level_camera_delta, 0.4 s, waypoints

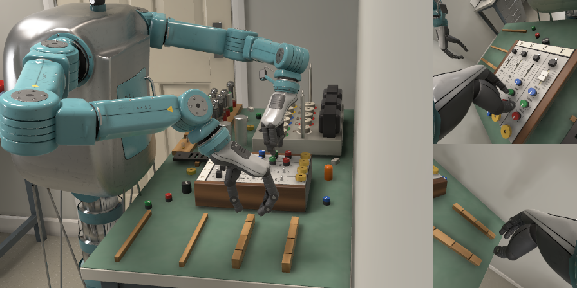R 36 510 988, -1 100 0, 97 1 -23, 30, tips 15 24 124, 24 69 126, 6 69 125. L 120 530 1346, 8 99 15, 49 -17 86, 12, tips 15 -28 124, 15 -66 125, 7 -44 74. Base. Camera 643, -2 36 93, 100 6 0

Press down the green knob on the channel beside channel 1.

R500500500t500500500i500501500m500500500 L500509500500500500500t500500500i500501500m500500500 B500500500
